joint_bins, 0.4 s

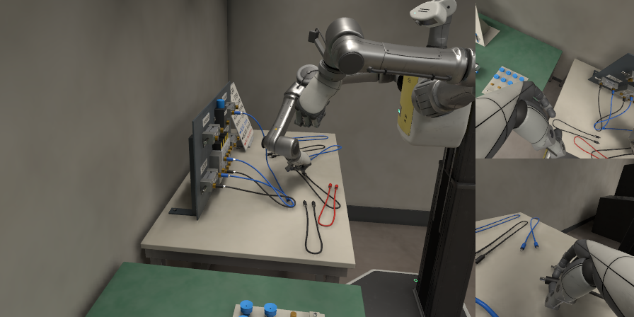R joints 84 17 -114 71 -81 97 48, 519 -134 37, 31 -47 -83, -85 -52 -2, 0, tips 18 39 121, 19 62 122, 7 49 67, -11 46 60. L joints 68 115 -65 88 -51 83 -130, 457 504 463, -12 -74 -66, -59 -48 64, 12, tips 16 -30 122, 18 -71 123, 6 -47 80, -11 -43 71. Torso joints 742. Base. Camera 471 1555 759, 16 -91 -37, -99 -17 0

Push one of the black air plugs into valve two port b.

161 135 132 163 105 112 104 0 128 126 129 128 130 129 128 128 129 128 128 128 127 128 127 129 128 127 128 31 128 128 128 128 128 128 128 128 128 128 128 128 130 128 128 128
